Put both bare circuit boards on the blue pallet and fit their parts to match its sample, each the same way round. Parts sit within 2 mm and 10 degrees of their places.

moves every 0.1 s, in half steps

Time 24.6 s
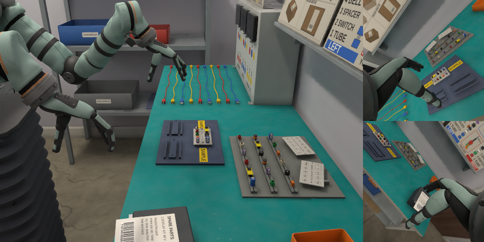C524 R454572385500600500599500512080t513490603i518589604m503590605e397522316 L489569481500600500401500489081t513510603i518411604m503411605e413569507

R497496501 L497496501
R497492501 L497492501e506486524
R497482501e502478501 L497480501e515460561
R497470503e502464501 L497470503e513444561
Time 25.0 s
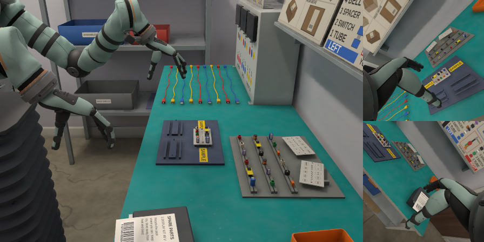C524 R454570385500600500599500512080t513490603i518589604m503590605e397519316 L489567481500600501401500489081t513510603i518411604m503411605e415565513

R497466503e499464502 L496466505e503450531
R497470501e499470502 L497470503e496462509
R498480499e501480503 L497480501e495474502
Re503492503
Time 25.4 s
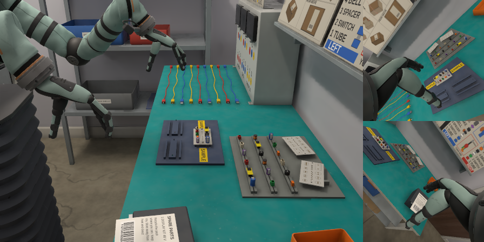C524 R454564385500600500599500511080t513490603i518589604m503590605e396512316 L489561481500600500401500488081t513510603i518411604m503411605e415556517

L499500502
hold
hold
hold
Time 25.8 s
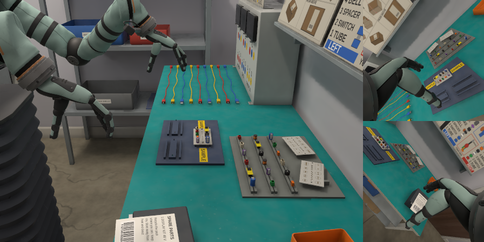C524 R454564385500600500599500511080t513490603i518589604m503590605e396512316 L489562481500600500401500488081t513510603i518411604m503411605e415556517

hold
B501499504
B502498512
B502498520
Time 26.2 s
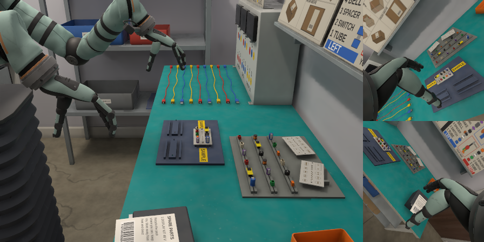C524 R455564386500600500599500513080t513490603i518589604m503590605e399512316 L489561483500600500401500487081t513510603i518411604m503411605e414556517

B503497527
B505495535
B506494543
B507493550
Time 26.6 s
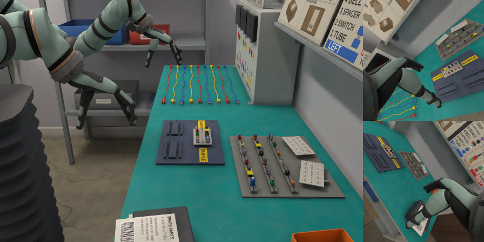C524 R464564397500600500597500526080t513490603i518589604m503590605e415512320 L486562498500600500403500475081t513510603i518411604m503411605e408556522

B508493556
B508492561
B509491566
B510491570
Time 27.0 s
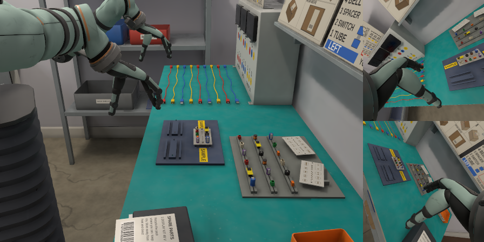C524 R475564414500600500591500541080t513490603i518589604m503590605e441512331 L479562517500600500409500459081t513510603i518411604m503411605e397556528

B510491574
B511490577
B511490579
B511490580
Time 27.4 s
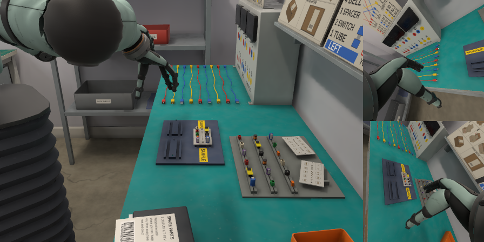C524 R485564443500600500577500564080t513490603i518589604m503590605e471512351 L461562543500600500423500436081t513510603i518411604m503411605e382556532

B511489581
B511489580
B511490578
B511491576
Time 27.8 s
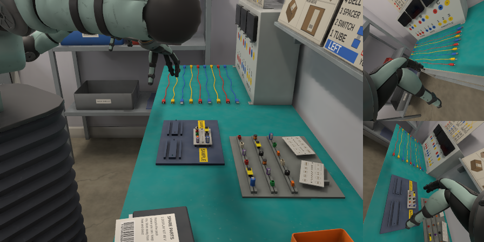C524 R487564472500600500559500581080t513490603i518589604m503590605e496512379 L439562563500600500441500419081t513510603i518411604m503411605e365556532

B510491573
B509491569
B509491564
B508492559
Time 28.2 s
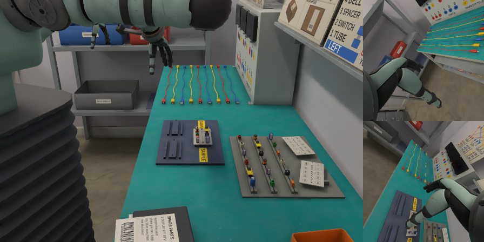C524 R484564494500600500542500591080t513490603i518589604m503590605e512512409 L420562574500600500458500409081t513510603i518411604m503411605e351556529

B507493553
B507494547
B506495540
R496496500 B504496533
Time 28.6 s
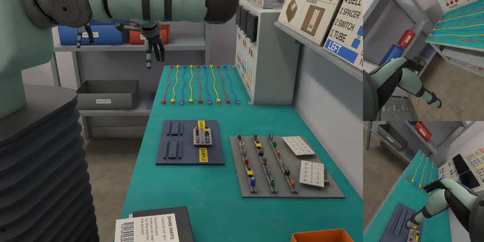C524 R478564510500600500528500596080t513490603i518589604m503590605e519512430 L403562580500600500472500404081t513510603i518411604m503411605e341556526

B503496525
B502497517
B501499509
hold
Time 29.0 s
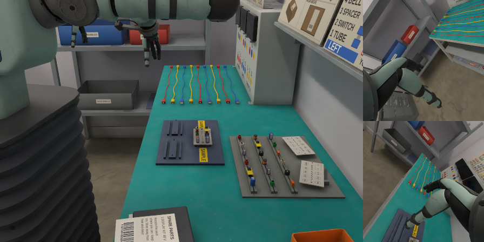C524 R476564516500600500523500597080t513490603i518589604m503590605e521512439 L397562582500600500477500403081t513510603i518411604m503411605e338556524

hold
hold
hold
hold
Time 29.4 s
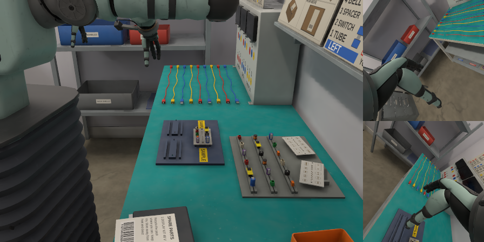C524 R475564516500600500523500597080t513490603i518589604m503590605e521512439 L396562582500600500477500403081t513510603i518411604m503411605e338556524

R508500495500504500500t500505501i500495501m500495500
R521504489500508500500
R540510479500512500500m500495500
R560518472500518500500t500505501i500498501m500499500
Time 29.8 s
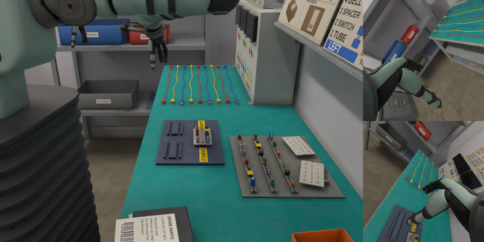C524 R481566514500600500528500596077t513494604i518584605m503585605e521507434 L397562582500600500477500403081t513510603i518411604m503411605e338556524

R578524463501526498500t500501500i500499500m500499500
R591528458501532498500i500499500
R598530456500532500500
R600530457500532500500t500499500
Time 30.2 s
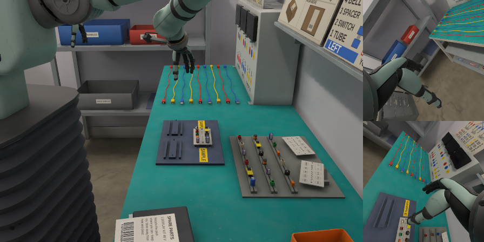C524 R504574505499600500551500586075t513496604i518583606m503584605e518492427 L397562582500600500477500403081t513510603i518411604m503411605e338556524

R601530455499532497500i500501500
R601530455499532497500
R601530455500534500500
R601530455500534500500
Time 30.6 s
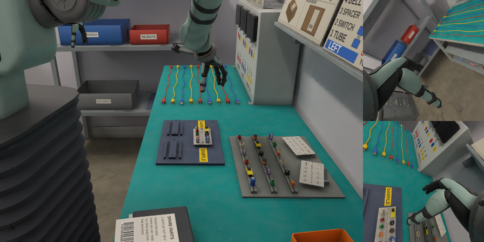C524 R524580496499600500569501572076t513495605i518584606m503584605e516485426 L397562582500600500477500403081t513510603i518411604m503411605e338556524

R601530455499532497500
R601530455499532497500
R599530454501534498500
R599530454501534498500
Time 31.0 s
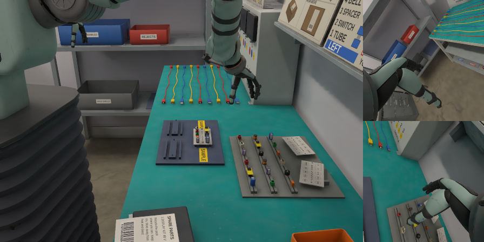C524 R550589486499600500586501550076t513495605i518584606m503584605e517489425 L397562582500600500477500403081t513510603i518411604m503411605e338556524

R600532457499532497500
R600532457499532497500
R598532456501534498500
R595534459500532500500
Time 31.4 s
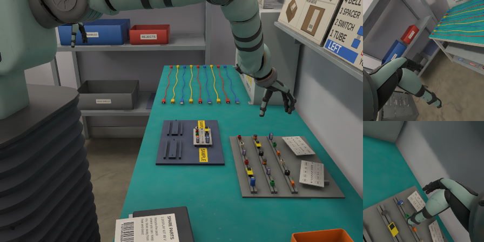C524 R574596476500600500596500527076t513495605i518584606m503584605e519501423 L397562582500600500477500403081t513510603i518411604m503411605e338556524

R583536463500528500500
R569538471499524497500
R548542480499518497500
R528542489501510498500
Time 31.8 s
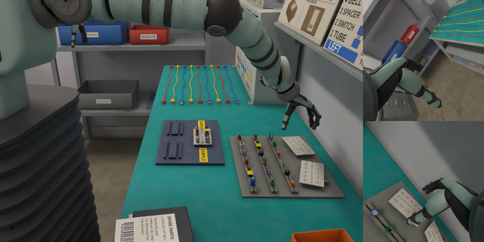C524 R588606470500600500599500511076t513495605i518584606m503584605e520517426 L397562582500600500477500403081t513510603i518411604m503411605e338556524

R510532495500504500500
R498520499
R495508502
R496502500
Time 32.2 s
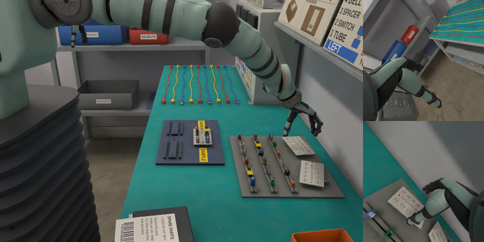C524 R589610470500600500599500510076t513495605i518584606m503584605e519523428 L397562582500600500477500403081t513510603i518411604m503411605e338556524

hold
hold
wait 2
R494494498
R494490498
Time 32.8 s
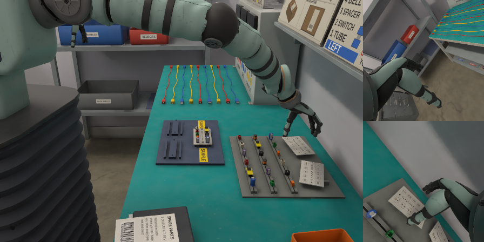C524 R589610470500600500599500510076t513495605i518584606m503584605e519523428 L397562582500600500477500403081t513510603i518411604m503411605e338556524

hold
hold
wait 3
R496496500
Re495518492
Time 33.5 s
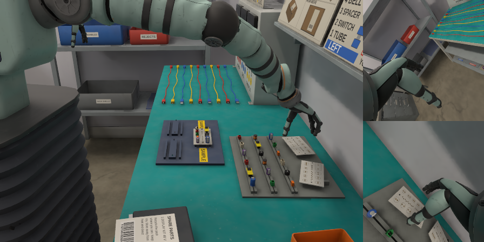C524 R589610470500600500599500510076t513495605i518584606m503584605e519523428 L397562582500600500477500403081t513510603i518411604m503411605e338556524

Re491532484
Re489536483
Re487538484
Re487542489
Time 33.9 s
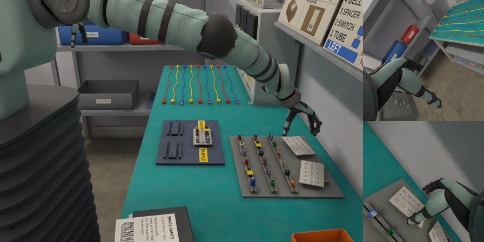C524 R589609470499600500599501510076t513495605i518584606m503584605e517530424 L397562582500600500477500403081t513510603i518411604m503411605e338556524

Re483544489
Re481544493
hold
hold
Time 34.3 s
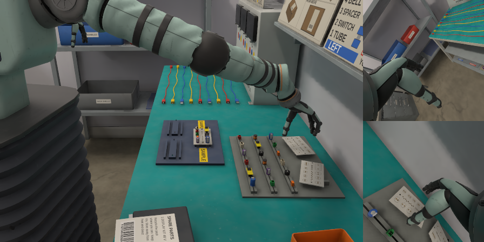C524 R589609470499600500599501510076t513495605i518584606m503584605e514537421 L397561582500600500477500403081t513510603i518411604m503411605e338556524

R498496499
hold
hold
R496504499501500498500
R494512498501500496500
